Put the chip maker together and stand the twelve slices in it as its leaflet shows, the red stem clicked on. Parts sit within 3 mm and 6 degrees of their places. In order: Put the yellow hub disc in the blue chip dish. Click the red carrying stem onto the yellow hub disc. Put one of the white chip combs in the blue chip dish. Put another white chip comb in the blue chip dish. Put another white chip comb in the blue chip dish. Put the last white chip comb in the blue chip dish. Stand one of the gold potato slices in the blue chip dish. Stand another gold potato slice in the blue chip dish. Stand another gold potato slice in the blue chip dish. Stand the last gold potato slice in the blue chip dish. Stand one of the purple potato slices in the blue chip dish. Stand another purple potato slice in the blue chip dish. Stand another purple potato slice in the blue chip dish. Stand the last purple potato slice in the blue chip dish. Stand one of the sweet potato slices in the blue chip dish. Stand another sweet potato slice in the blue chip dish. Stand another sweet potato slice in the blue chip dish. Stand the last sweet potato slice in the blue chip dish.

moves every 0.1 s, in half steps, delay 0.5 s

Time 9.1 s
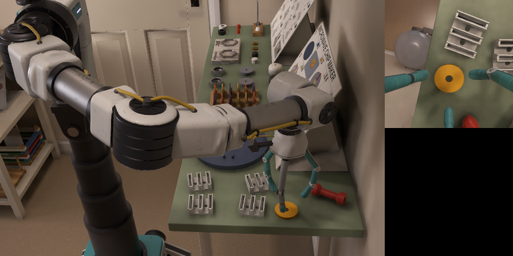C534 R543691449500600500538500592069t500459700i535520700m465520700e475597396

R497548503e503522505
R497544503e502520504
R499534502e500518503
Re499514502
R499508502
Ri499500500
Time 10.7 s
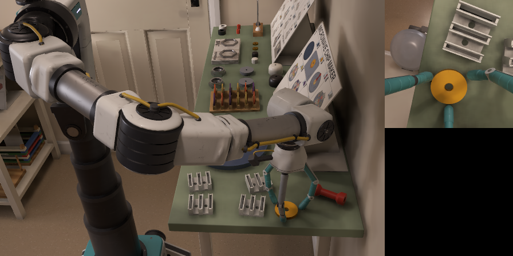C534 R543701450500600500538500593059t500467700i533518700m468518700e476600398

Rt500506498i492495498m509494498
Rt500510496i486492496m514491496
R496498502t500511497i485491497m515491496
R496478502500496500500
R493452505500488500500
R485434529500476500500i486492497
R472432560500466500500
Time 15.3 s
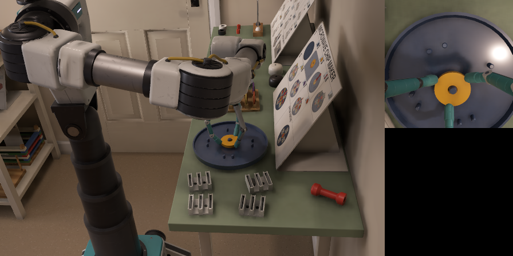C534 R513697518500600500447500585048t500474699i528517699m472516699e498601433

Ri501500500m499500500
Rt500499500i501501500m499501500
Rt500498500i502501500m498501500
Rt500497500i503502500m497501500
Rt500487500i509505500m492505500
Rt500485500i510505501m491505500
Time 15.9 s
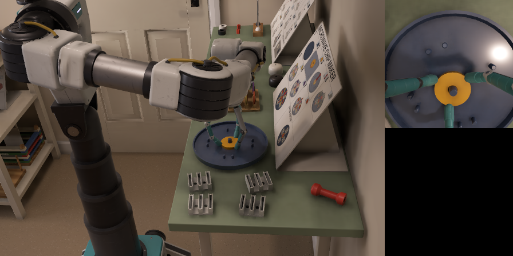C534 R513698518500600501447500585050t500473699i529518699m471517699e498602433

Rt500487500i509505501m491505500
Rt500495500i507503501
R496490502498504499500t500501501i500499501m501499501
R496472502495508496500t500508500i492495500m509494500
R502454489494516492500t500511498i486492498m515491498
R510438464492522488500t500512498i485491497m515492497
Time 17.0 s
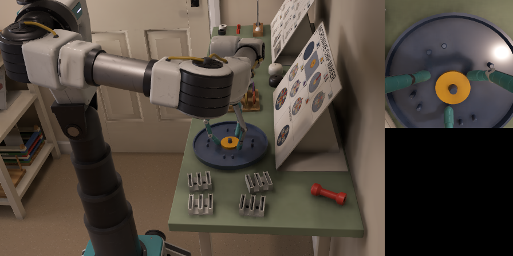C534 R513695518502600499450502587059t500463699i530517698m469518699e498600434

R566474380494522489500t500505499i495497498m506497498e455474427
R578484388493528486500t500502500i500499500m501499500e462484443
R590492395493532483500t500502500i497498500m503498500e471488460
R601500407493534481500t500505499i493496499m507496499
R610508418494534479500t500500501i501501500m499501500
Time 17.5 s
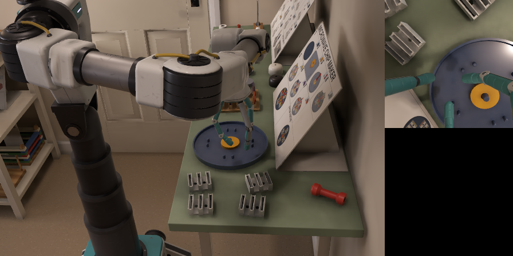C534 R521685499509600495464508593046t500470699i524514699m475515700e493592419

R617512429494534479500
R620518440494534479500t500497501i505503501m495503501
R610522452496530480500
R587528467497526482500
R558526479497518485500
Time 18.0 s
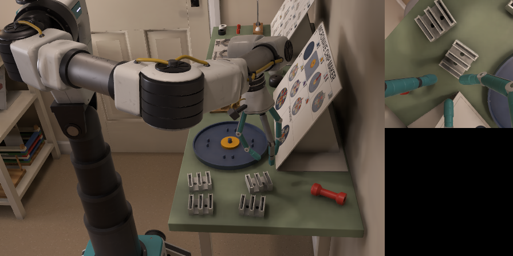C534 R537682477516598489482514597035t500474699i520511699m480511699e486588408

R529518491
hold
hold
hold
hold
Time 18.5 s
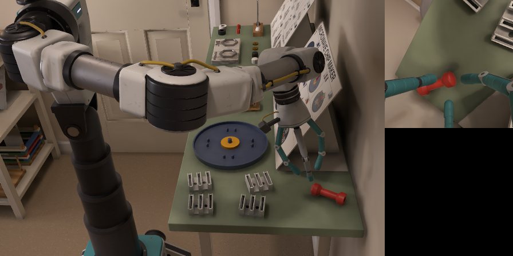C534 R560685464525595482506517598042t500472700i523513699m476514699e488591411

R497514503
R499530504
R499542504e505518510
R497544503
R497538503
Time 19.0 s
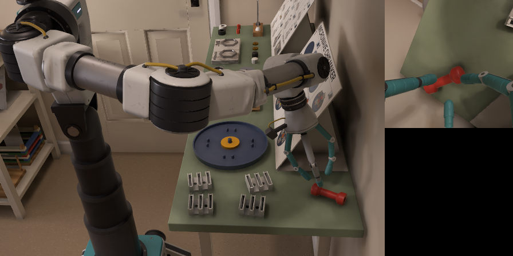C534 R564688463528594480511518598042t500472700i523513699m476514699e489593412

R497530503
hold
hold
hold
Rt500503499i498499500m502499500
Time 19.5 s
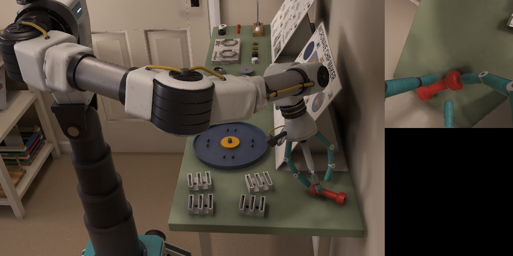C534 R564694463528594480511518598042t500472700i523513699m476514699e489595414

Rt500506499i496498500m504498500
Rt500505500m504498500
R497498503t500504500i496498500m504498500
Rt500504500i496498500m504498500
Ri496498500m504498500
Rt500504499i495497498m505497498
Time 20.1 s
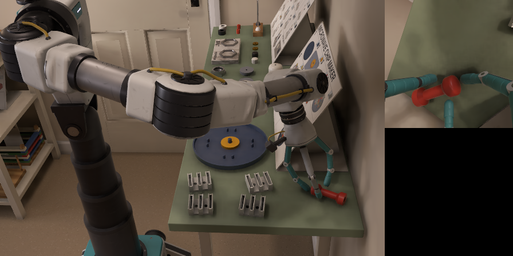C534 R564698463528594480511518598041t500473699i523513699m477513699e490597414

Rt500514495i482490493m518489493
R499494502502500501500t500523491i471483486m530483486
R499476502505500504500t500524491i469482486m531483486
R500454500509502508500t500522492
R495436503517504514500i468481485m531483485
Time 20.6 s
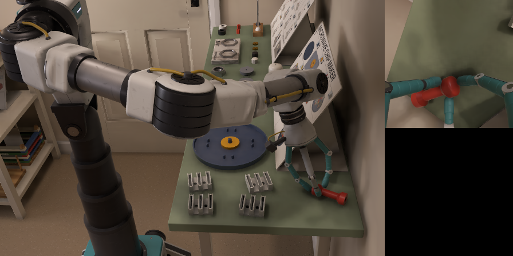C534 R564698463528594480511518598027t500481699i517510699m482510700e490597414

R488430508524504521500t500522492i469481485m531483486
R474436518532506527500m531484486
R461448530535506530500
R448460539538506533500
R438470547537506534500
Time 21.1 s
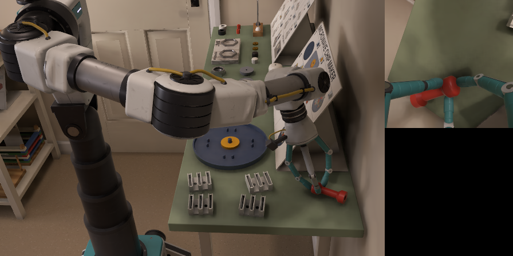C534 R564695463526595482511516598022t500484697i516510698m485508698e489596413

R433476550537506534500
R430480553537506534500
R430482553535506536500
R429484552535506536500
R430482556535506536500
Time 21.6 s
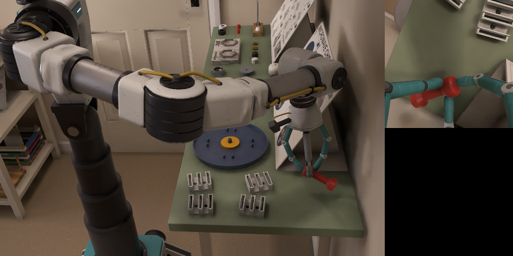C534 R558685468509600500513498599022t500484697i516509698m485509698e486595409

R430484556535506536500
R433484559534504537500
R437486561534504537500
R440488564534504537500t500521492m530485486
R443488567532504536500
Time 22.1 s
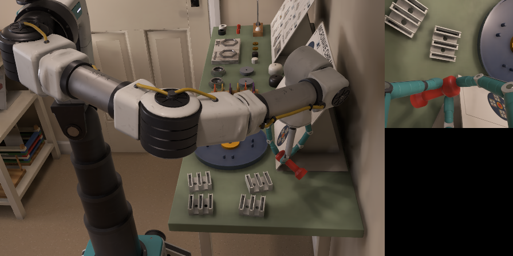C534 R543681479486596524520479596022t500484698i516509698m485509698e484601406

R446488572531504537500
R450488576531504537500t500522492i468481485m532484485
R456490578533504539500
R459492581533504539500i467481484
R465496578531504537500
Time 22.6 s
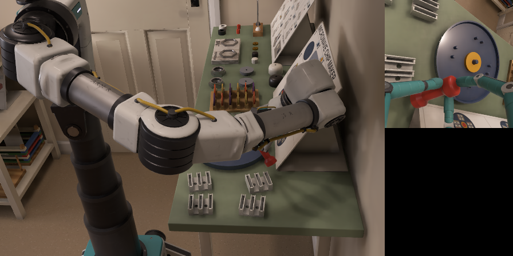C534 R529677492465582546531464588022t500484697i516509698m485509698e482609407

R469502573530504536500
R476512556526502531500
R483520538522502524500
R490516521514502515500
R494510510
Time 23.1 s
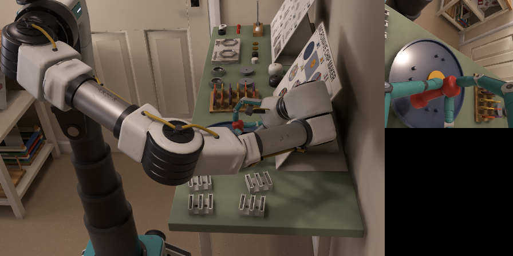C534 R519674507448559562544456578022t500484697i516509698m485509698e482620412

hold
hold
hold
R497500503502500504500
R495502503503500505500
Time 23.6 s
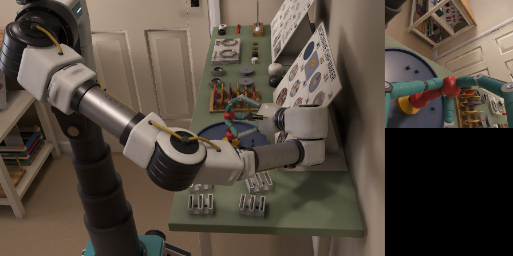C534 R514675518440536571554453570022t500484697i516509698m485509698e482631420

R495506503
R497506503
R497506503
R497506503m532485485
R497512503
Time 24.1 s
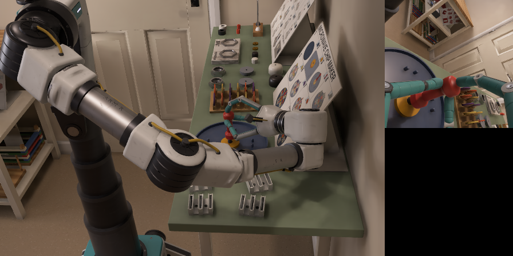C534 R513675518439534572555453569022t500484697i516509698m485509698e482632421

R497520503
R497530503
R497536503
R499540502
R499542502
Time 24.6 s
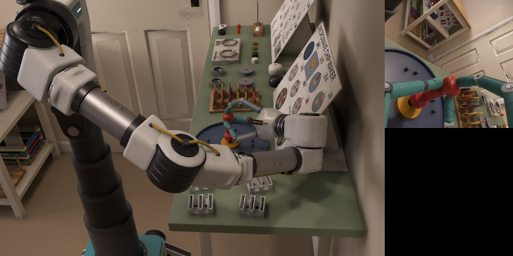C534 R513677518439532572556453568022t500484697i516509698m485509698e482634422

R499540502i464479483m531483485
R496530505t500521492i460477483m528479485
R493516505t500520492i457476481m527477484
R493504505t500520492i455475481
R493494505i456475481
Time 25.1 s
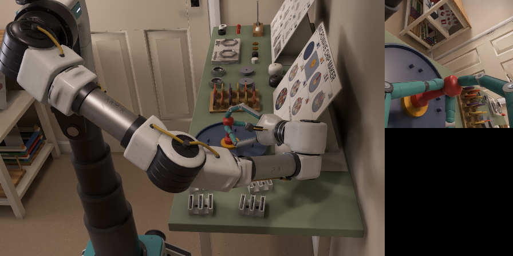C534 R513681518439531573556452568022t500486696i520511699m489510697e482635424

R493486505
R492486506
Rt500520492i459478482m528479484
Rt500520492i461480483m528482484
Rt500520492i462481484m527484485
